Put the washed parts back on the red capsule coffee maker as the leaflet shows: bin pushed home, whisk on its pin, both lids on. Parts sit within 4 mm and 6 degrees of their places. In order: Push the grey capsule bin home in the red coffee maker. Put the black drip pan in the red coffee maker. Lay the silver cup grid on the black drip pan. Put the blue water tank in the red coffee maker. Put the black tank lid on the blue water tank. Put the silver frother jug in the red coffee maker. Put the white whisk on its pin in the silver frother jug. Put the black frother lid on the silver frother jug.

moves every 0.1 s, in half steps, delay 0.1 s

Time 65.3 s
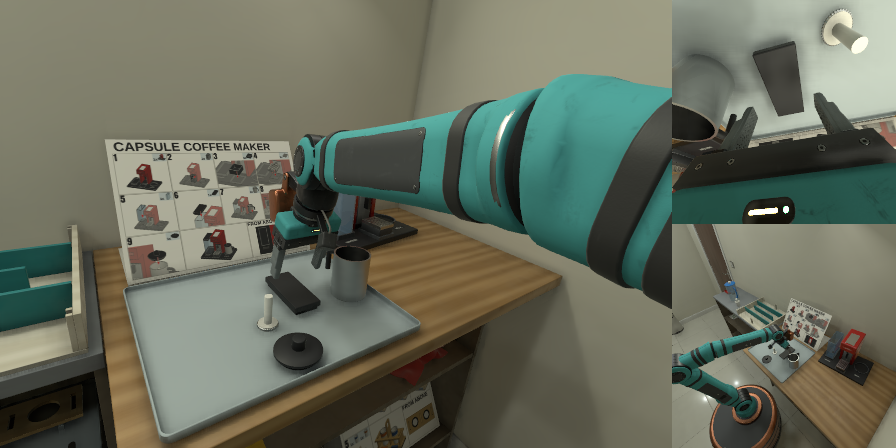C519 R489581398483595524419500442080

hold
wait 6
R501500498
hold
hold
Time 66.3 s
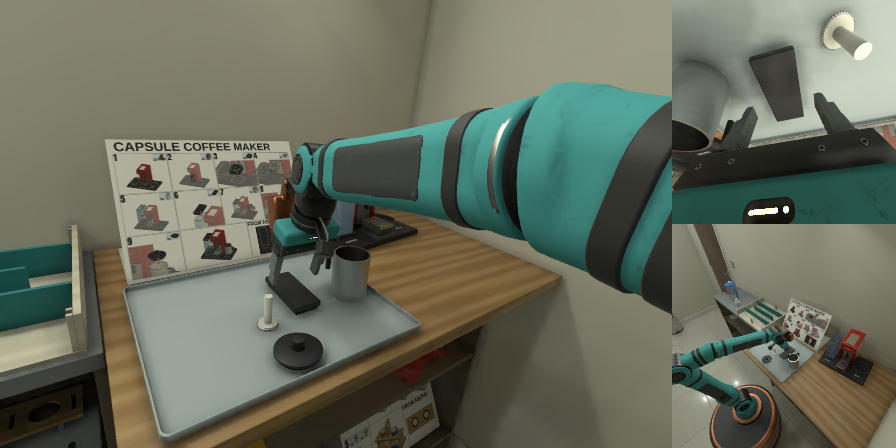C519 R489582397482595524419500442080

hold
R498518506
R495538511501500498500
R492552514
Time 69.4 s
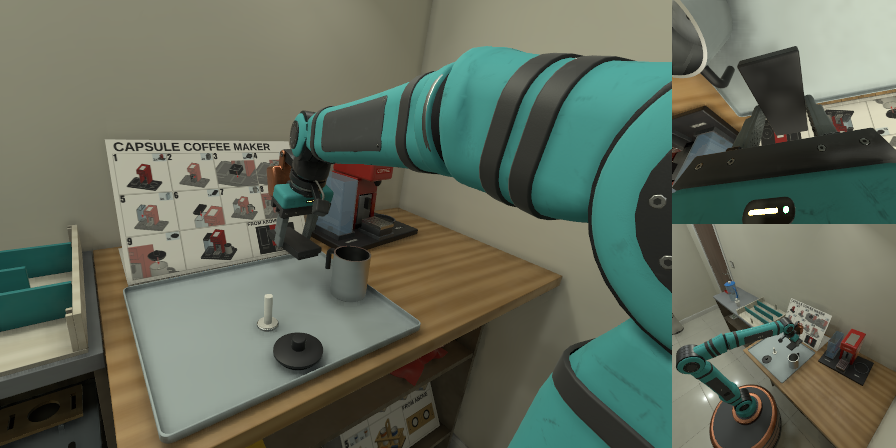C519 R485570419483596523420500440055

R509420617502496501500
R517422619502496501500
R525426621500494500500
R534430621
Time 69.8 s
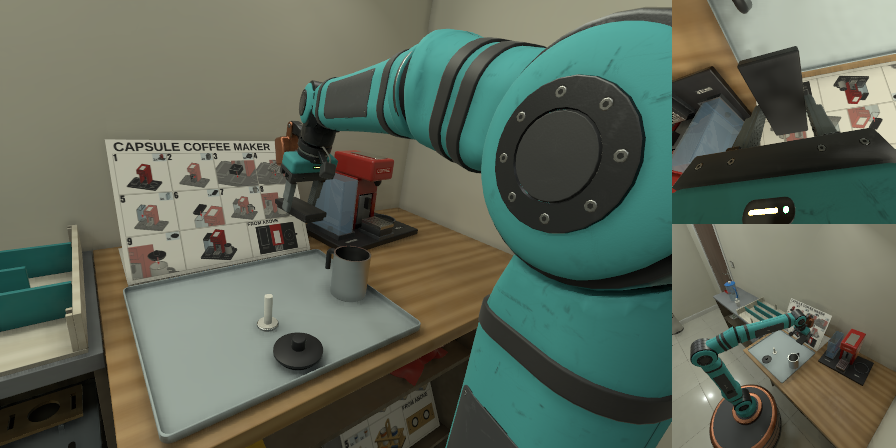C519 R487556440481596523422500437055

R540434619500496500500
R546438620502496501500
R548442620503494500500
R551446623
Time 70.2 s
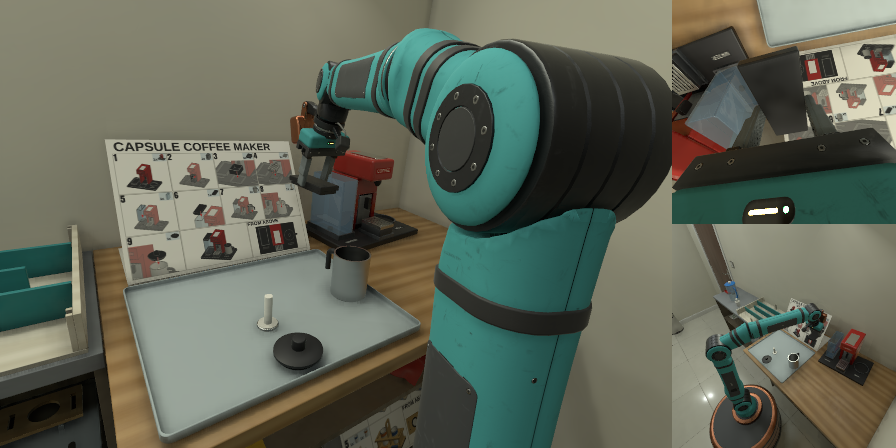C519 R493548457481596522424499436055

R553454623501496498500
R553462620500496500500
R548478606500496500500
R541496587501496501500
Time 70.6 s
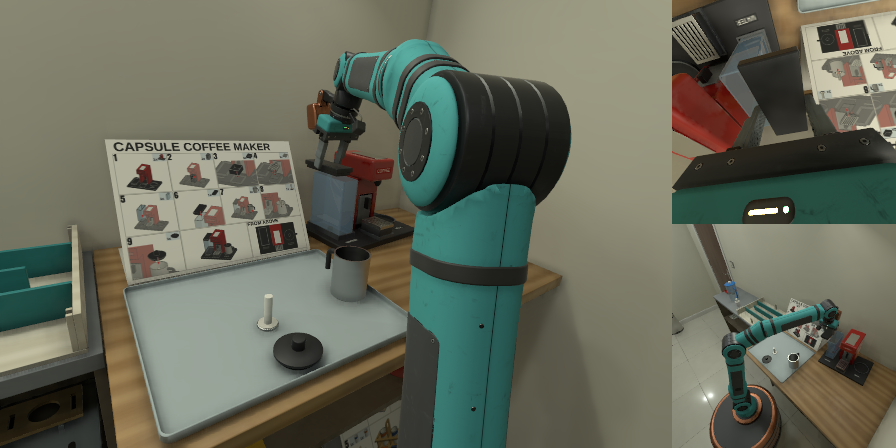C519 R501541477480596522425500434055

R527516557
R516528530
R506524511
hold
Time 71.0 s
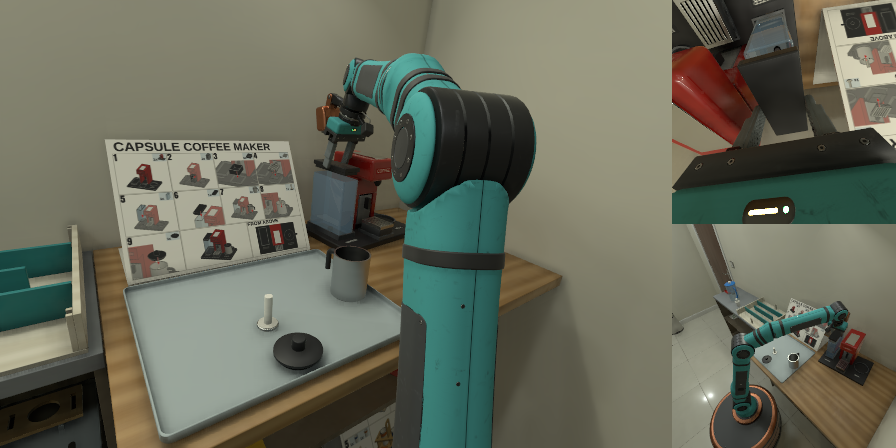C519 R505544486479595522426499433055

hold
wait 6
R500496494
hold
hold
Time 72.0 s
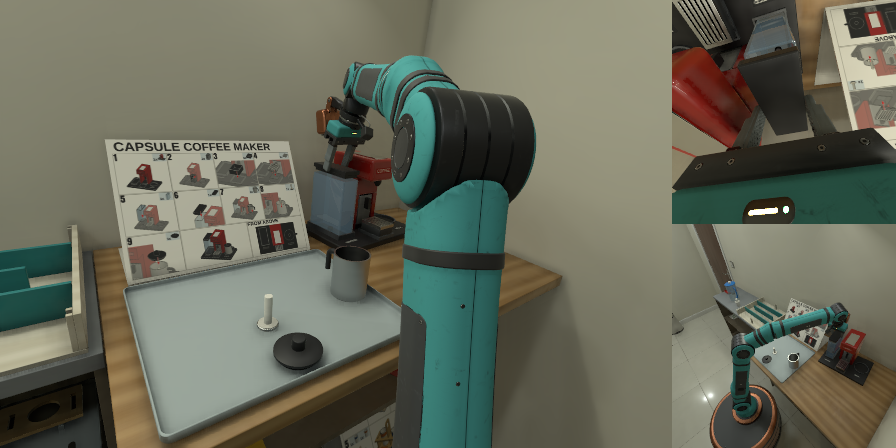C519 R505545486479595522426500433055

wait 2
R500498497
R500502497
R498506496501500499500
R498508496
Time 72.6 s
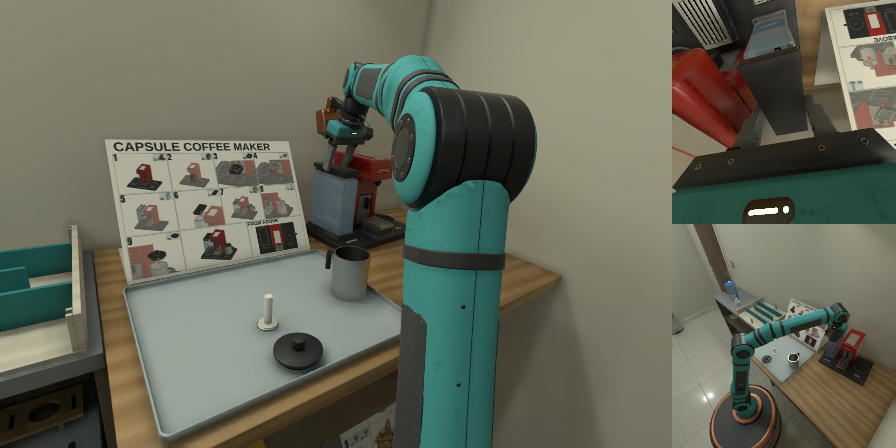C519 R505545486479595522426500433055

R498510496
R500510497
R501510499
R501510499
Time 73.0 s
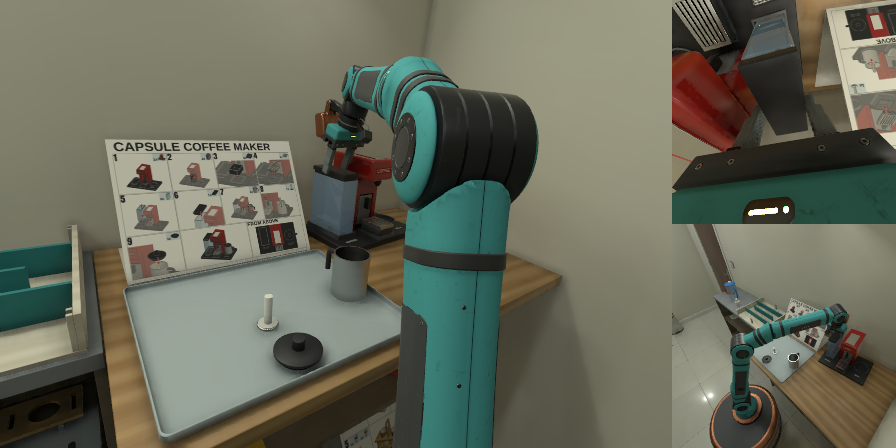C519 R505547486480595522426500433055

R501508496
hold
hold
hold
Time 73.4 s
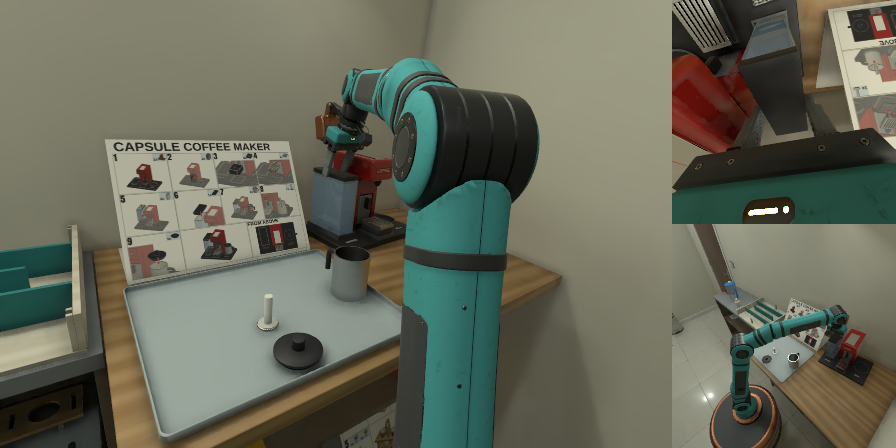C519 R505549486480595522426501433055

hold
R500496497
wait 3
R500498497500500500515
R500498497500500500513
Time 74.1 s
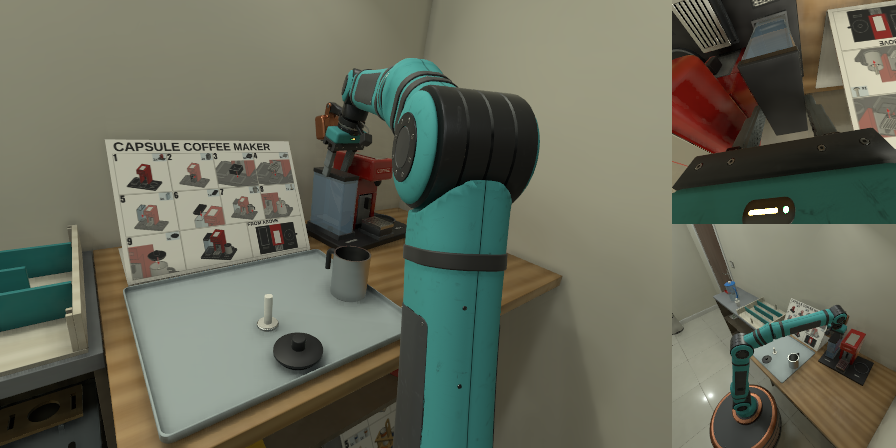C519 R505548486480595522426500433055

hold
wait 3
R503478494
R506462487499502499505
R511448470497506497500
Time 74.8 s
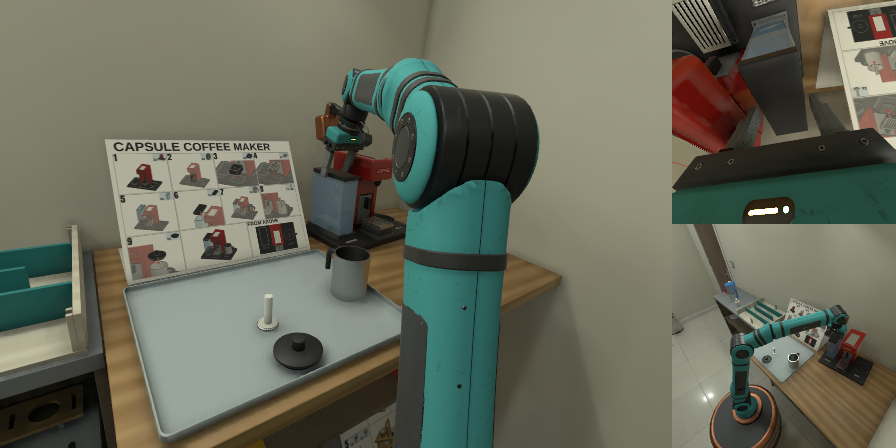C519 R505548486480595522426500433068

R517448448493512493500
R524464414484524488500
R527484383478536483505
R527504362471544482500
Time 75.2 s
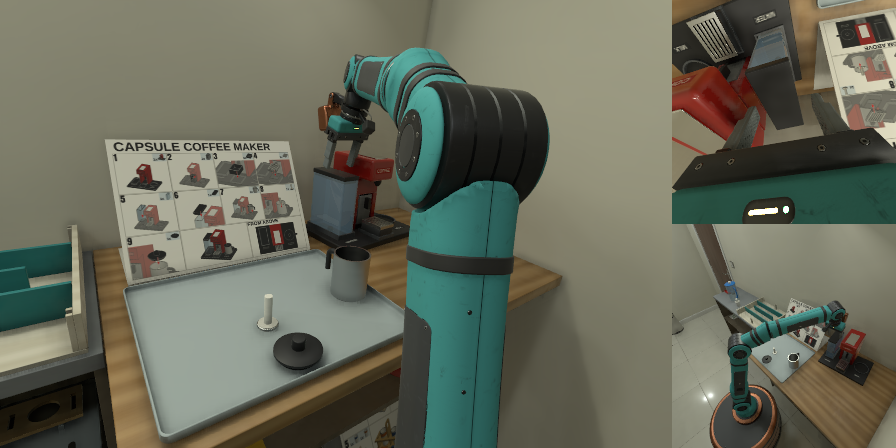C519 R508541479484597520422500437073

R525520350467548481505
R523532349464550482500
R520540347463552484505
R519544346462552487500
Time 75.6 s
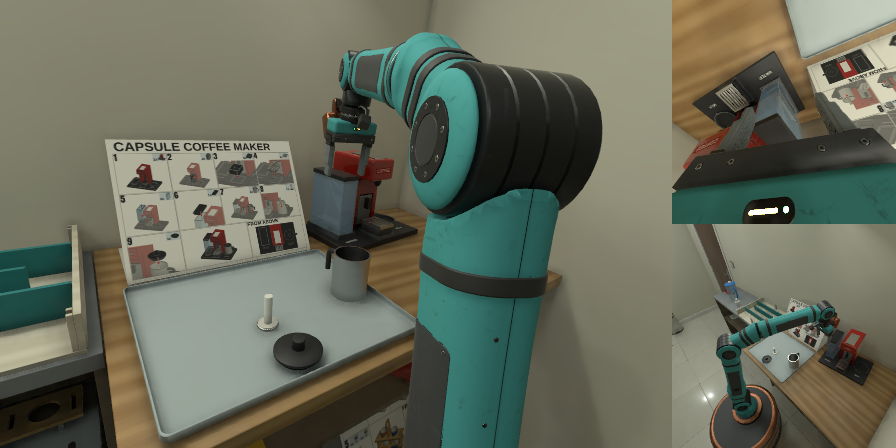C519 R512544458497600506409499458083

R516546346461552490506
R515548346461550492500
R512548347460550495500
R510550354462546496500
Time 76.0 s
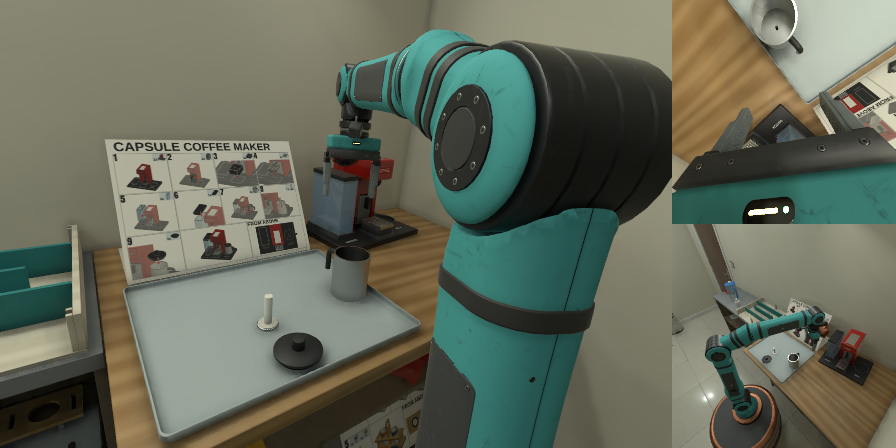C519 R515552431501599483401499488094

R507550366466540499500
R504552400476528500500
R502550434486516500505
R499536464
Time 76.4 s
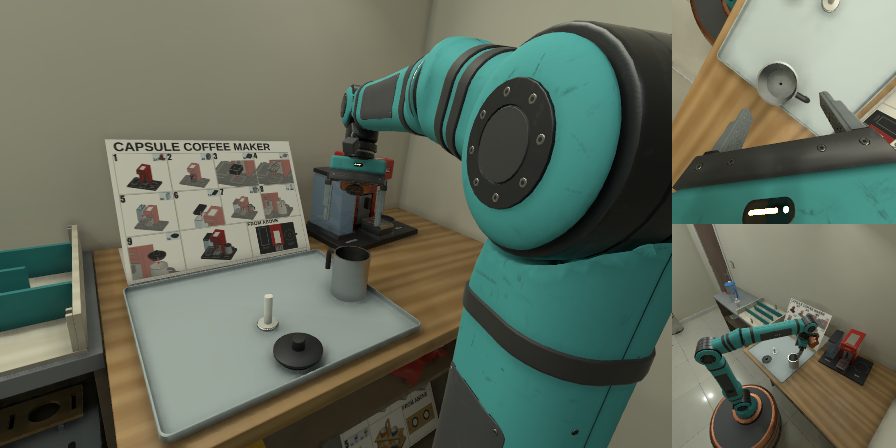C519 R516560412497595468400500509094

R500520482498502500497
R499506492
hold
hold
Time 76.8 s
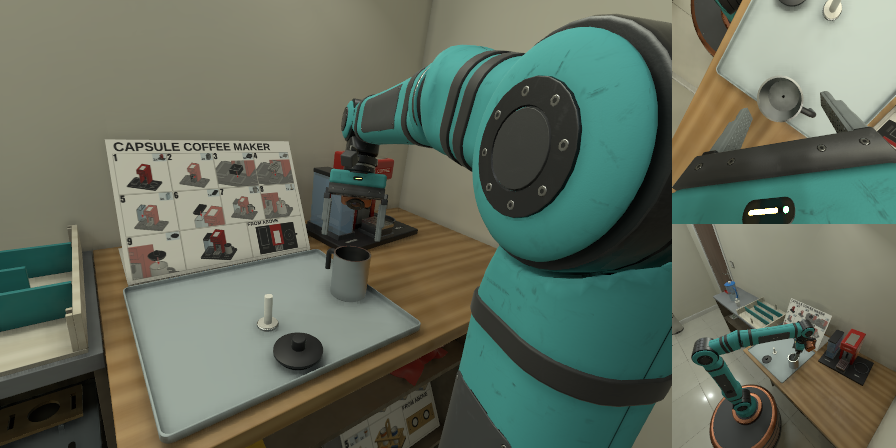C519 R516564409496594466401500510096

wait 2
R506516495500498500500
R509534493
R511550491
R509554487500498500500
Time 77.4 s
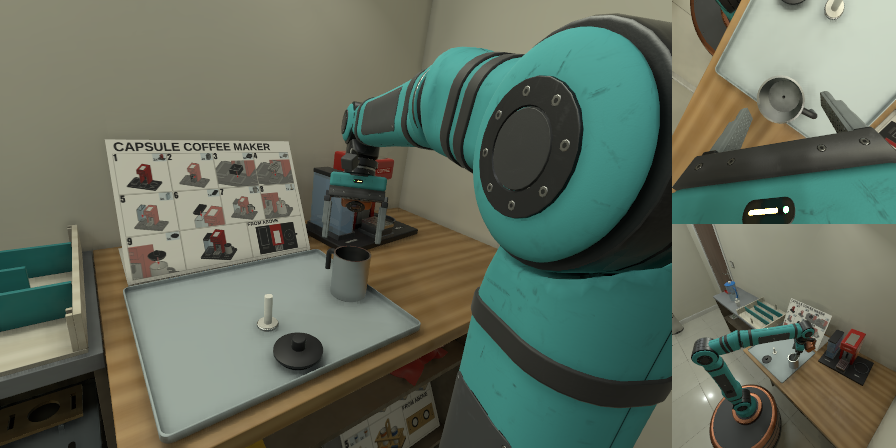C519 R516566409497594466400500510096

R506550483
R502544484500498500500
R501528486
R499514492
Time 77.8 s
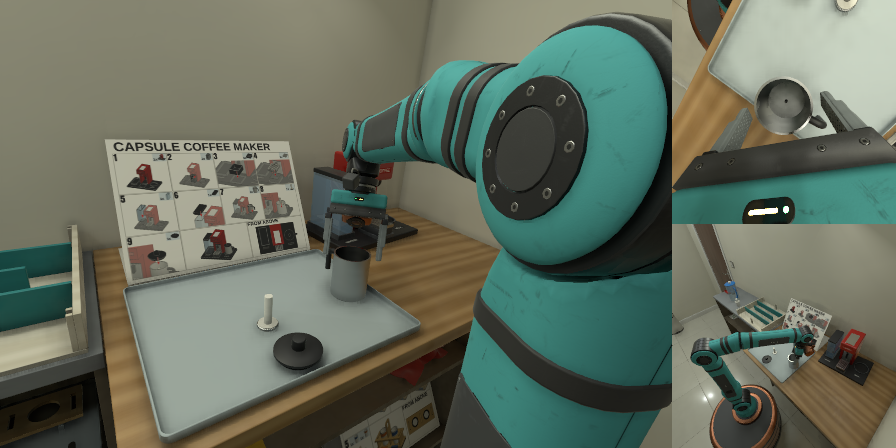C519 R517575407497594466400500509096

hold
hold
hold
R500498498500500500460
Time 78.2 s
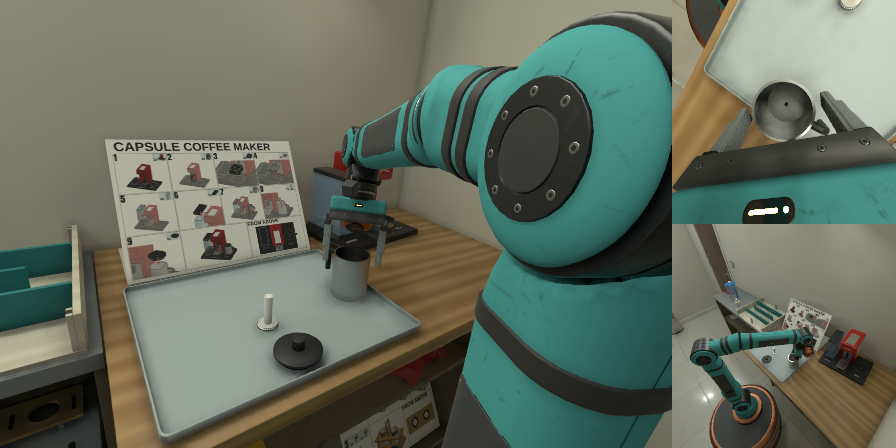C519 R517577406497594466400500509096

R500498498500500500460
R500498498500500500460
R500498498500500500490
R500498498500500500490
R500498498500500500490
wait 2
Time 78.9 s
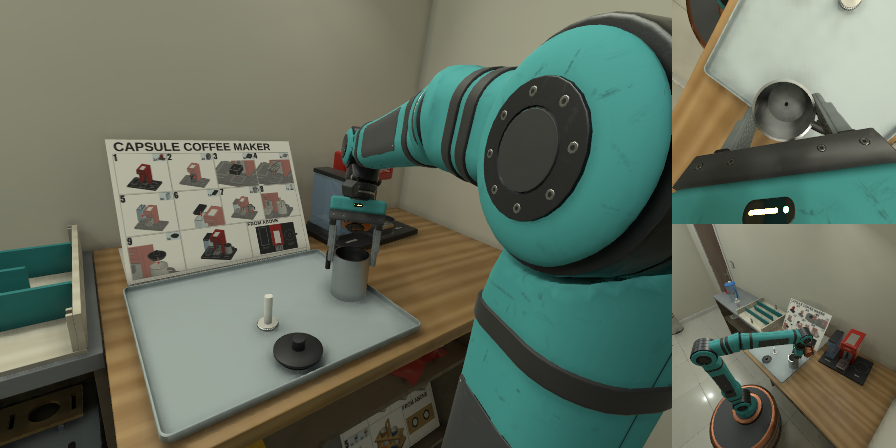C519 R517577406497594465400500509075

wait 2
R502480498
R502458498502500500500
R506436501
R513422511504504500500
R533422537510512499500
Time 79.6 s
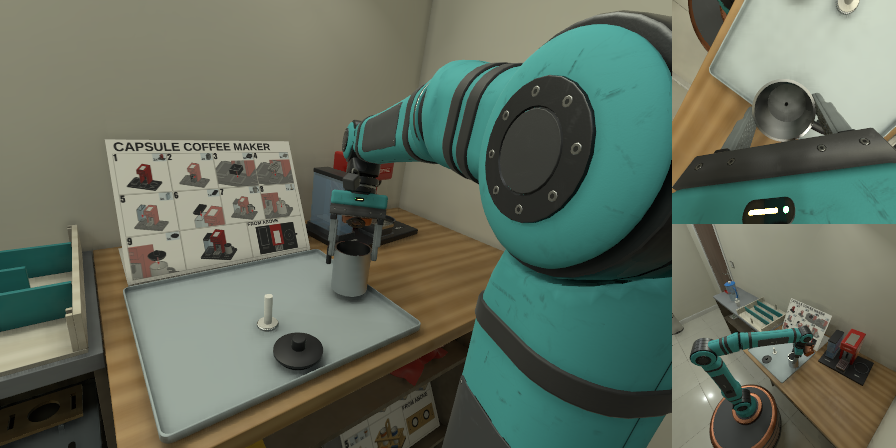C519 R518572407497594466400500509075

R554428565516524499500
R572444591522534496500
R582458606525540494500
R589470613529544490500
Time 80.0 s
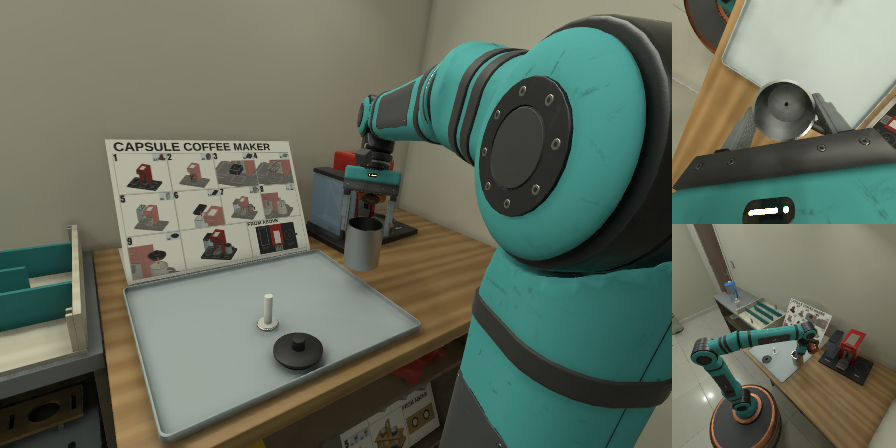C519 R524561415494596473402500519075

R593476617528546489500
R594478617529548487500
R595480618528550485500
R594482617527550483500
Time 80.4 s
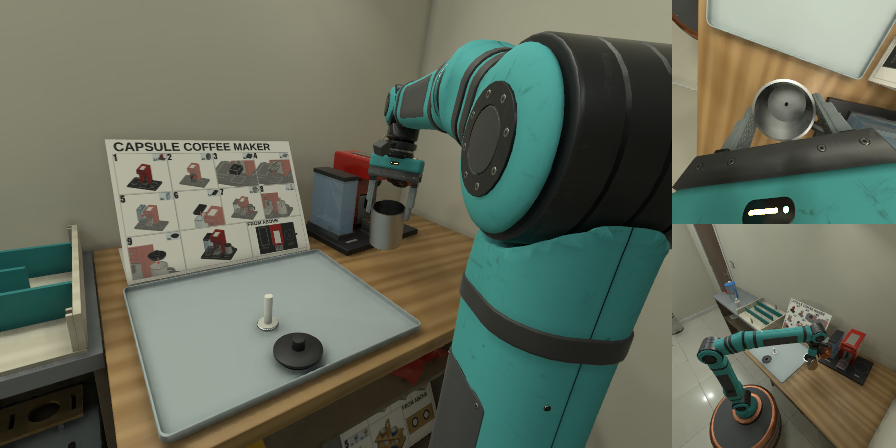C519 R538557434495599489409500542075

R596482616526550481500
R597482616524548482500
R596480615521548482500
R596480615517548483500
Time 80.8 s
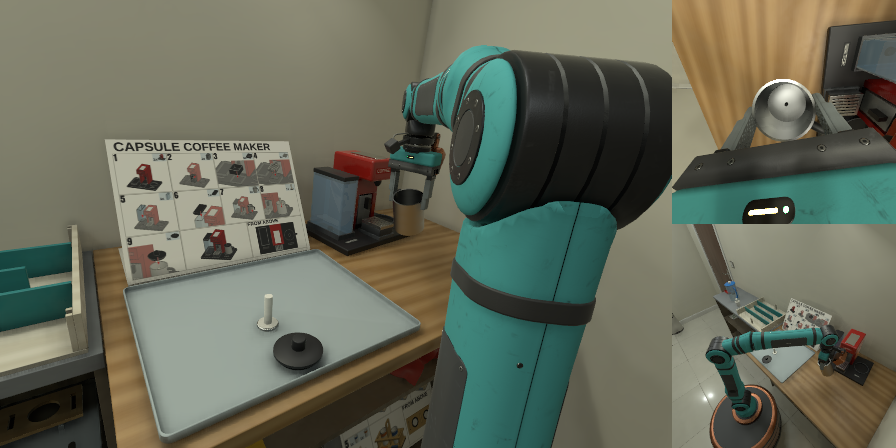C519 R555555455504600504426500567075

R592482614513550485500
R571490615505550494500
R545498614499552504500
R512508612494550516500
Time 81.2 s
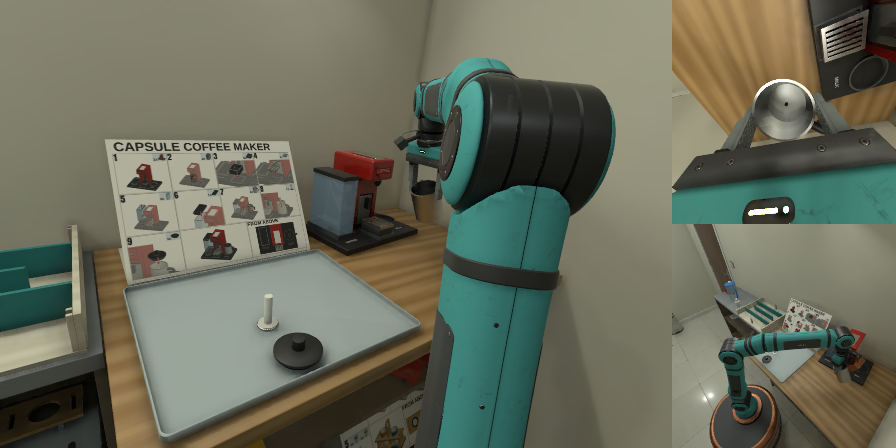C519 R567553470512599508444500583075

R482514607491550525500
R459518602490548531500
R445520599490546535500
R439522598493544535500
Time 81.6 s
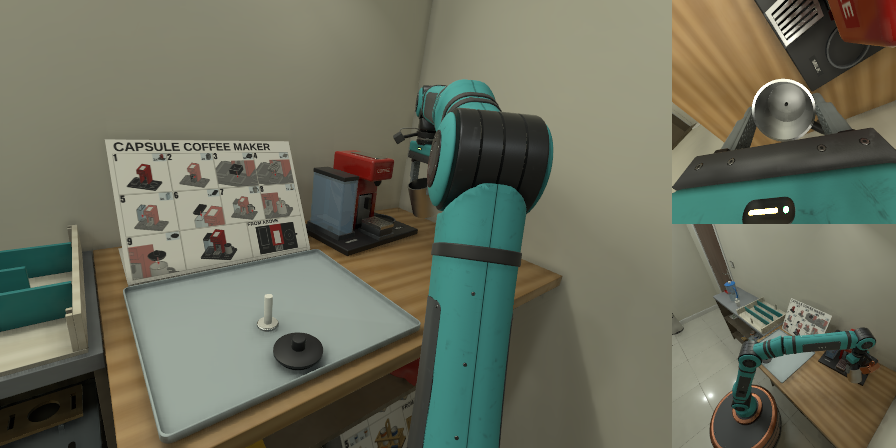C519 R566555490500600500472500596075

R433522599494544538500
R432522599497544538500
R433522596497542538500
R440526584500536532500
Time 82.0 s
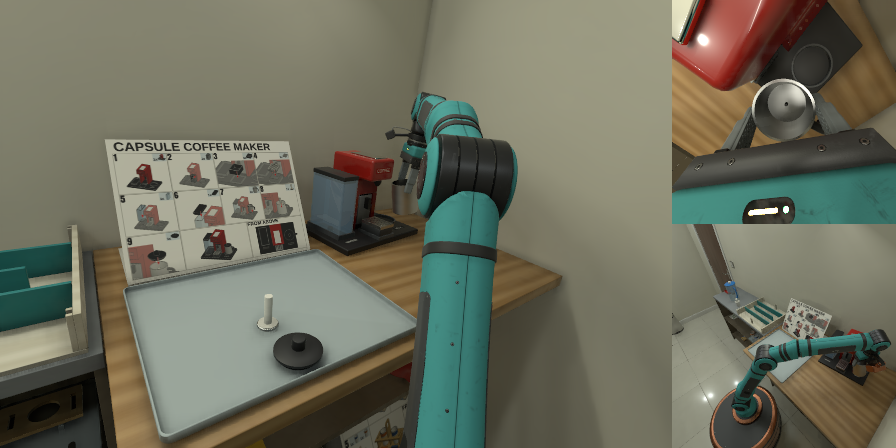C519 R557559504482598499493500600075

R451532567502530526500
R468538543503520518500
R482538522
R493530509
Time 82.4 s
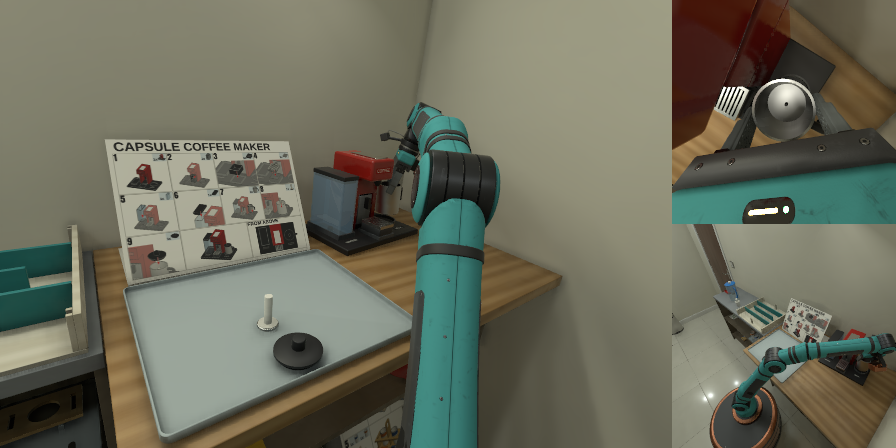C519 R548565517467594504512500599075

R496514500500502502500
hold
hold
hold
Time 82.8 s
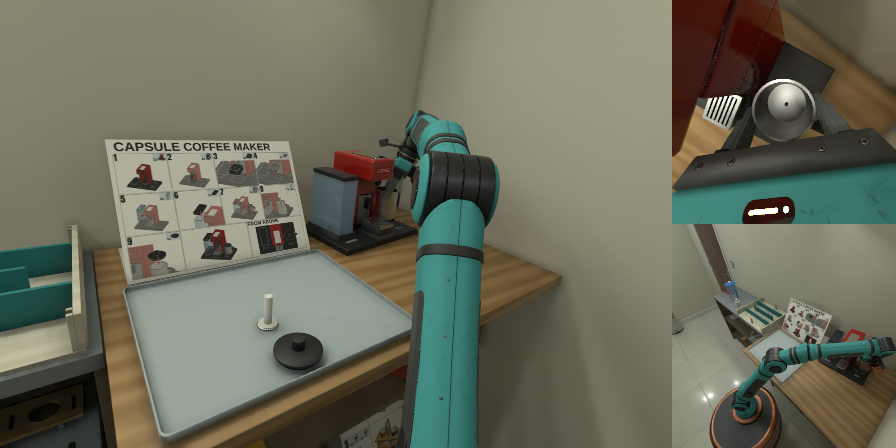C519 R548569518466594504513500599075

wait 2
R502496498
R502498498502502500500
R502502500
R500504498
R500506498
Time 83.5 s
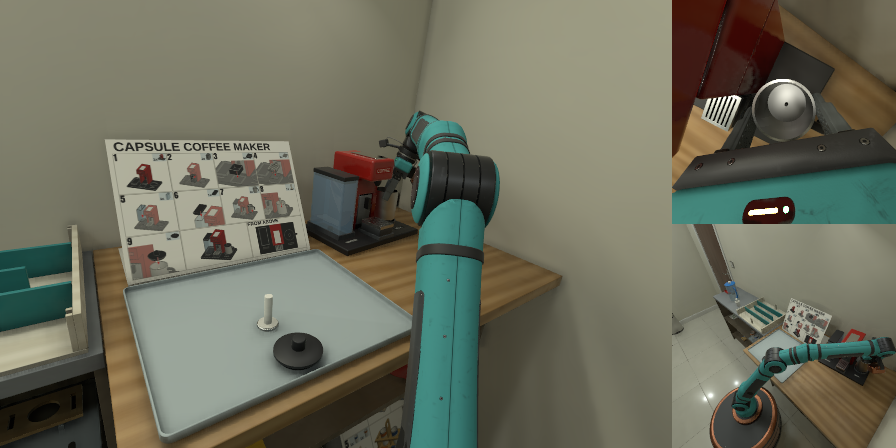C519 R548569518466594505514500599075

R500508498
R500508498
R500510498
R499510496
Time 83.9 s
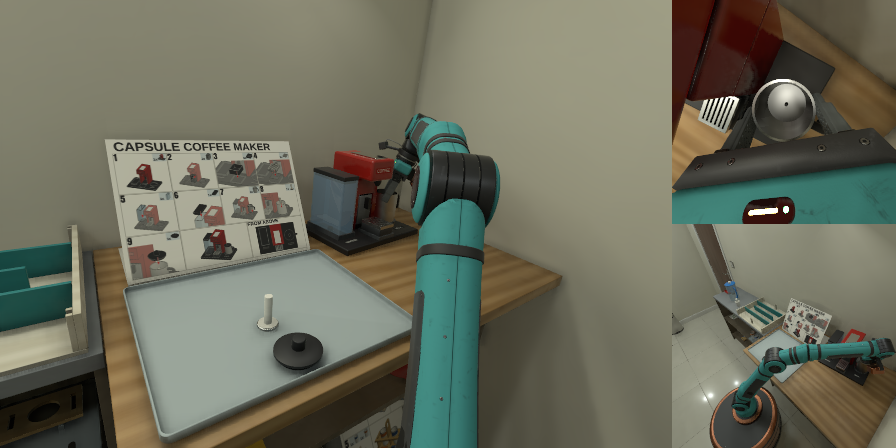C519 R548571518466594505514500599075

R499510496
R501506496
hold
hold
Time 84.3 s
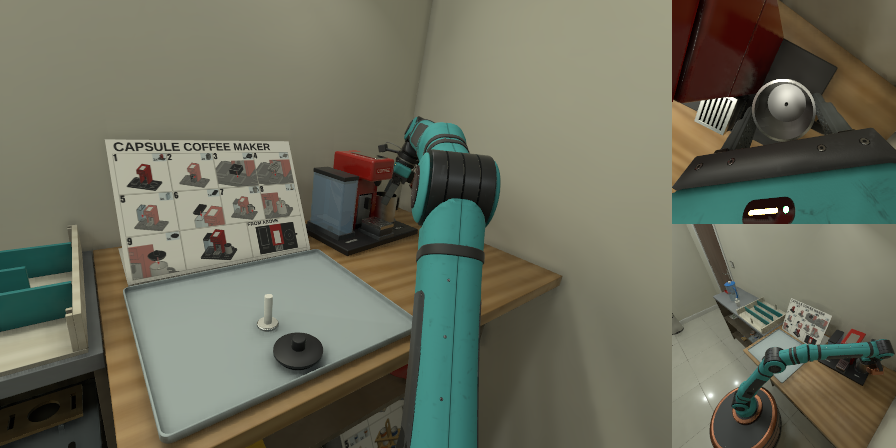C519 R548573518466594505514500599075

R500496498
hold
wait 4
R500496498500500500514
R500496498500500500513
